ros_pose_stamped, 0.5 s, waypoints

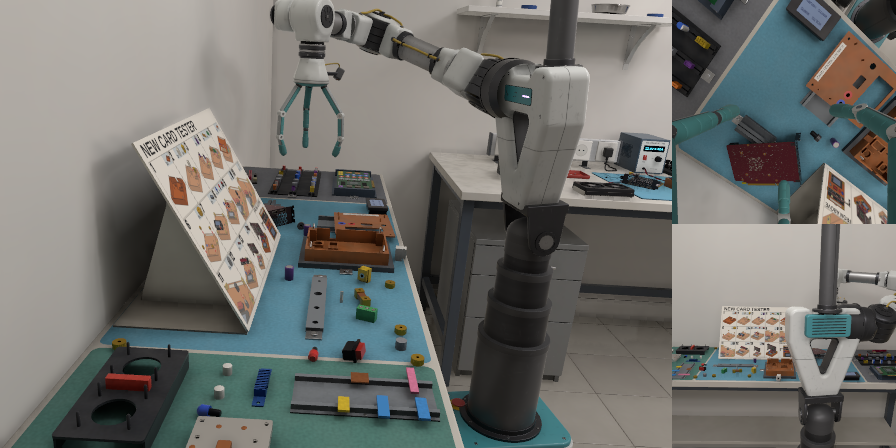R 485 -200 166, 0 0 -100, 0 100 0, 120, tips 0 -65 200, 58 33 200, -58 33 200. Base. Camera 622 1077 398, -16 -94 -31, -99 15 6
pose: {position: {x: 0.4850, y: -0.1999, z: 0.1660}, orientation: {x: 0.000, y: -1.000, z: -0.001, w: 0.001}}
gripper: {position: 0.1198}
thumb: {thumb_x: 0.0000, thumb_y: -0.0654, thumb_z: 0.1998}
index: {index_x: 0.0578, index_y: 0.0334, index_z: 0.1998}
middle: {middle_x: -0.0578, middle_y: 0.0334, middle_z: 0.1998}
base: {forward: 0.0000, left: 0.0000, turn_left: 0.000}

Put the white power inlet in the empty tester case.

pose: {position: {x: 0.4847, y: -0.1999, z: 0.1620}, orientation: {x: 0.000, y: -1.000, z: 0.000, w: 0.000}}
gripper: {position: 0.0785}
thumb: {thumb_x: 0.0000, thumb_y: -0.0431, thumb_z: 0.1998}
index: {index_x: 0.0385, index_y: 0.0218, index_z: 0.1998}
middle: {middle_x: -0.0385, middle_y: 0.0218, middle_z: 0.1998}
